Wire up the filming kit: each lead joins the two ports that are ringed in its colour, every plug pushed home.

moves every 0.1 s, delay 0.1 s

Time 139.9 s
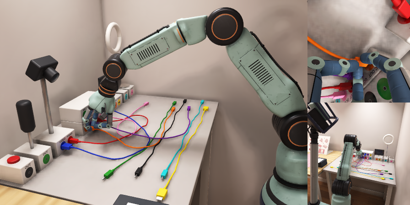C520 R448607471459590513414457527006t500492632i513504646m488504646e554519450

Ri483494490
Rm513496493
R495499502
R493499503
R492499503
R492499503
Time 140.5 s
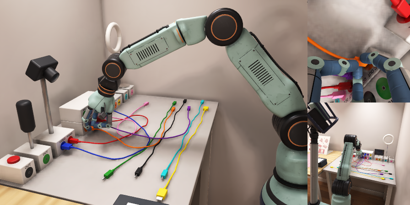C520 R448607471459590513414457527007t500491632i513503646m489504646e554520450

hold
R495500502
hold
hold
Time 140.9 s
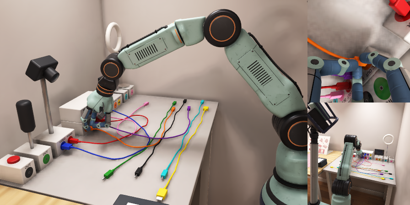C520 R447607471459590513414457527007t500491632i513503645m488503646e553520450

R495499502
R494499502
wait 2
R497500502
R499501501
R501501500
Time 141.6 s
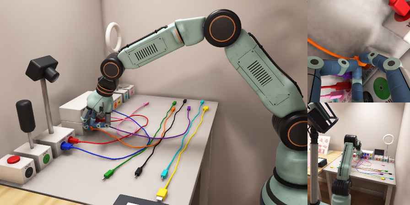C520 R447607471459590513414457527007t500490632i512503645m488503646e553520450

R502501499
R502500499
hold
R501500500
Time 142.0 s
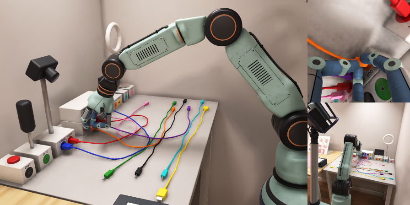C520 R447607471458590513414456527006t500493632i512504646m488505646e554519450

hold
Rt500499500i503502500m496502500
Rt500499500i507504500m493504500
Ri509505499m491505499
Rm495503500
Rt500501500i500500501m501500500
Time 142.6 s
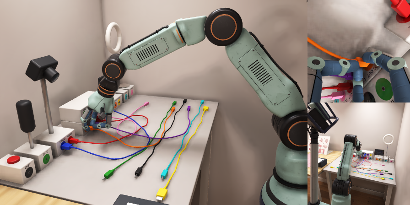C520 R448607471458590513414456527014t500492632i517508645m483508646e554519450

Ri496499501m504499501
hold
hold
hold
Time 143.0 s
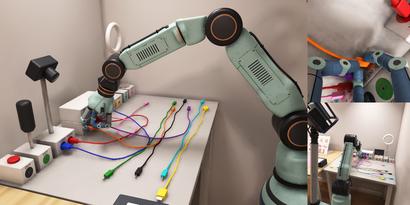C520 R448607471458590513414456527013t500493632i517508646m484508646e554519450

Ri499500501
hold
Rm500501500
hold
R501499500
R505493499
R510487497i500501500
R512484496
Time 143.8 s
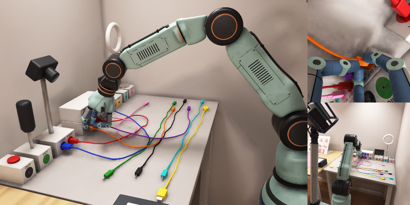C520 R448606471458590513414456527012t500493632i515508647m485509646e555518450

R511485496
R507491498
R503497499
hold
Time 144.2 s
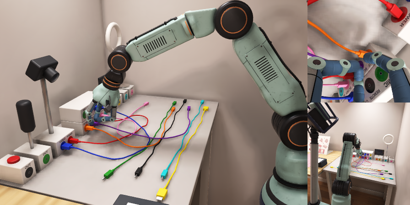C520 R453600469458590513414456527012t500493632i515509647m485509646e560515448

hold
R504496504500504500500t500487504i489494487m511494488
R509491509500508500500t500472504i488493485m512493486
R516486514500513501500i491495488
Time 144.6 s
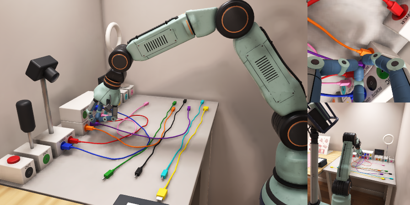C520 R454599470459590515415456530008t500486634i509505641m491506641e561514448

R519484517500517501500
R521483518501518501500
R521482519501518501500t500500498
R520483520501519501500t500504496
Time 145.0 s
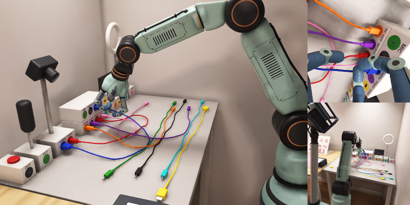C520 R462592478462589525426455549016t500465636i507502634m494502634e567510448

R519485521501519500500t500506497
R516489524501519500500
R513494527502519501500
R511498530502519501500
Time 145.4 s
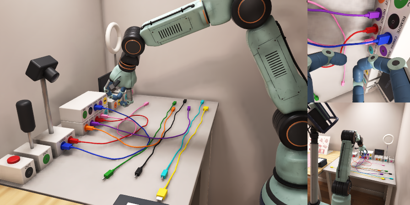C520 R470586488470588536443453568013t500471633i507502634m494502634e571508448

R511500531501518500500
R510500532501518500500t500497501
R509500531502518501500t500502500i490496492m510495492
R510500532502519501500t500501500i497500498m503500498
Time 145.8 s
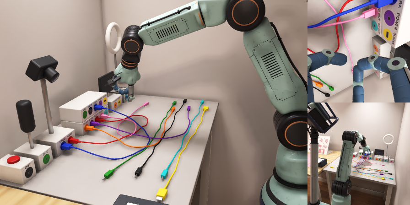C520 R475586502480588544464452580013t500470633i506502634m494502634e569510450

R510501531502519500500
R510501532502518500500i498501500
R510501532501518500500
R510501532501519500500m502500499
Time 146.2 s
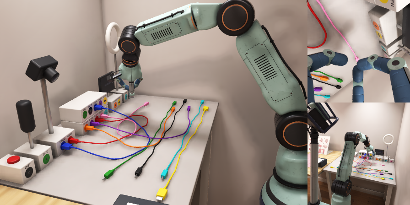C520 R480586516493586550488450586012t500472633i506502633m494502634e564513454

R510504531502519500500i498500499
R510509529502518500500t500499501i494498496m506497495
R511513526502518500500t500508496i483492484m517491484
R511518524502518499500t500517490i476487472m525487471
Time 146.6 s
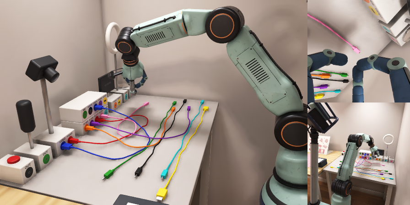C520 R485589529507586551512449585011t500472633i506501633m494501633e558518460

R511521523502519499500t500519488i475488469m526488468
R511523524502519500500t500500504i500506503m500507503
R511522522501518500500t500502505i501508504m499508504
R508517517501513499500t500503504
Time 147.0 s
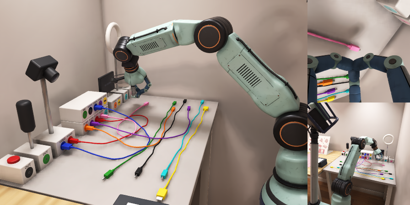C520 R490598539522585549535447577005t500482630i505497631m494496631e552526466

R505511511501509499500t500506502
R503505505t500506501
Rt500505500
Rt500505500
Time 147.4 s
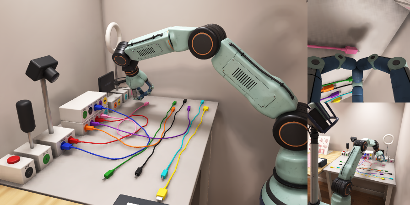C520 R492602543528584546543446572001t500488633i507502633m493502633e548532471

Rt500506499
Ri496499503m504499503
Rt500504499i503502506m498502506
Ri503502506m497502506
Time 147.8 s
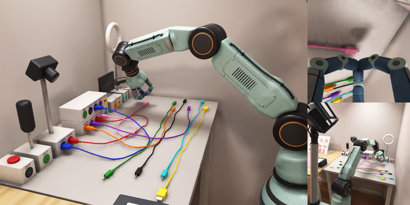C520 R492602543528584547543446572000t500492634i507503636m493503636e548532471

Ri505503506m494503506
Ri505503506m494503506
Ri505503506m495503506
hold
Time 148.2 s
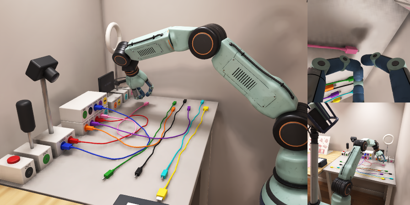C520 R492602543528584547542446572007t500495633i513507644m487507644e548532471

hold
Rm500501500
hold
hold
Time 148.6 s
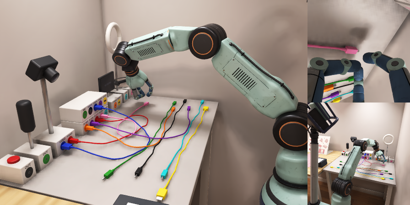C520 R492602543528584547542446572010t500495633i515508646m485508646e548532471

hold
R500507498500499500500
R500514495500497500500
R500520495500497500500
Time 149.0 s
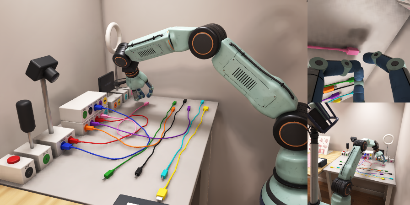C520 R492604543527584547542446573010t500495632i515508646m485509646e548532470

R500522496500498501500
R501518499
R501510501500499500500
R501503502
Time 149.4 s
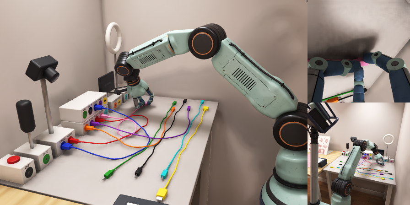C520 R492612542526584548540446574010t500495632i515508646m485509646e548532470

hold
hold
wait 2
Ri483491492m517490492
hold
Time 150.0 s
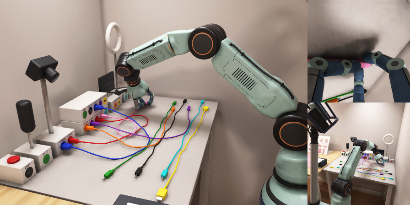C520 R493612542525584548539446574010t500495632i515508646m485509646e548532470

Ri483491491m517490491
Ri480492488m520491488
hold
hold
Rm519493488
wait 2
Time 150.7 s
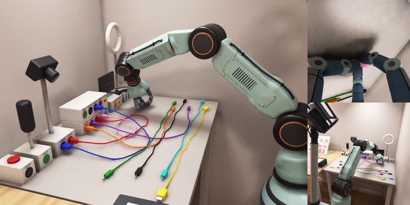C520 R493612542525584548539446574004t500494632i512504645m488504645e548532470

R499491498500497500500
R498481496499494499500
R499477498499489499500
R499481503499485498500
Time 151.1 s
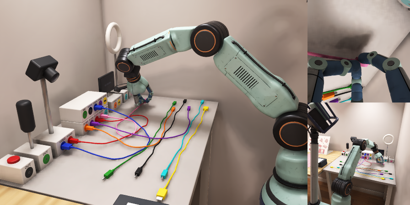C520 R492607541523584549534446577003t500494633i511501644m488501644e549530469

R501487507499482498500i481497490m519497490
R502493509499482498500i481498490
R502496510499482498500m519498490
R501496510499482498500
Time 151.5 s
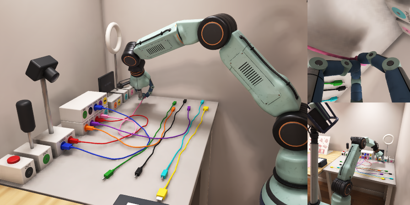C520 R492602544512584552511446584003t500495632i511500644m488500644e555524467

R502496510499482498500
R503495510499482498500
R503495510499482498500
R502495510500482498500
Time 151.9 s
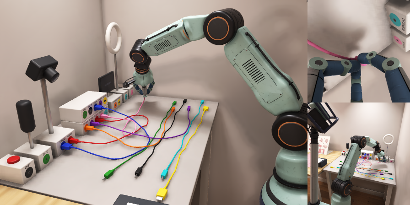C520 R493600549500585553486448584003t500495632i511500644m488500644e559521467

R502497510500482498500
R502498510499482497500
R502498511500482497500
R502500511501482498500
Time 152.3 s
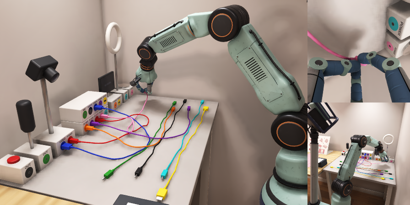C520 R493599553489585551462449577003t500495632i511500644m488500644e563518468

R502501511501482498500
R502501511500482498500
R502501511500482498500
R502501511501481498500
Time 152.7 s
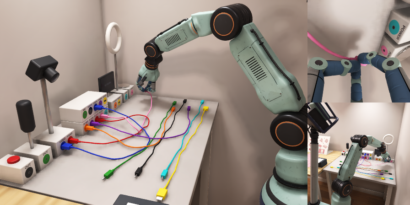C520 R494599558478585547442450564003t500495632i511500644m488500644e565517470

R502501511501481498500
R502501512501482498500
R500502513501482498500
R496503514501481498500
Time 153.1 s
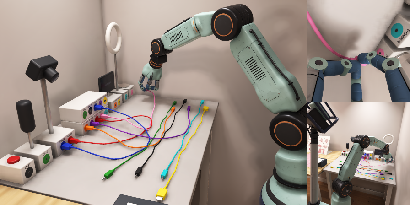C520 R494599563469585542425451545003t500495632i511500644m488500644e567518473

R489505518501481498500
R484507520502482498500
R484507518502486499500
R488505512501491499500
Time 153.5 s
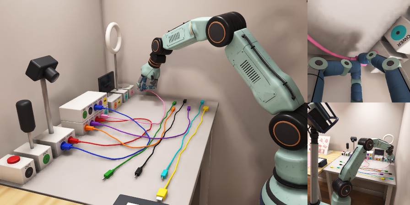C520 R489602570461586534415453522003t500495632i511500644m488500644e565524481

R495502506
hold
R500500500500500501500
hold
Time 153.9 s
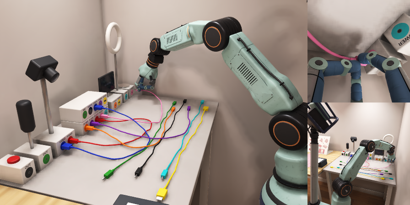C520 R487602573460586532414453518003t500495632i511500644m488500644e563528485

hold
R499503499500500498500
R498506499499500497500
R496508499499500497500
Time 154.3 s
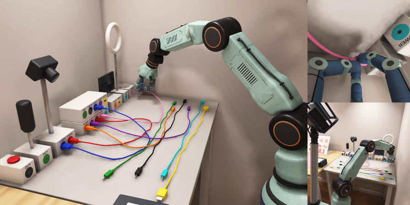C520 R486603572461586532413454518003t500495632i511500644m488500644e562528485

R496507500499500498500
R496504500
R496503500500500499500
R495501501
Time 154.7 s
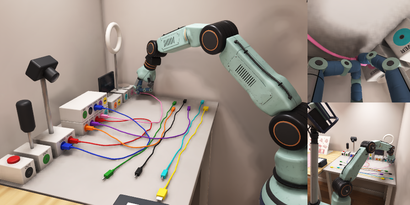C520 R485606572463588531412457518003t500495632i511500644m488500644e561531487

R494500501
R495500502
R495499502
R495499502
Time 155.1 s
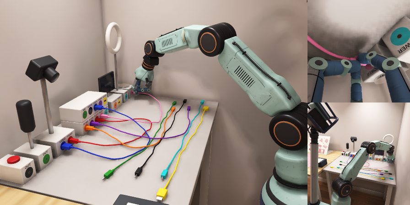C520 R483606573464588531412457518003t500495633i511500644m488500644e559533487

R495500502
hold
hold
hold
R495500501
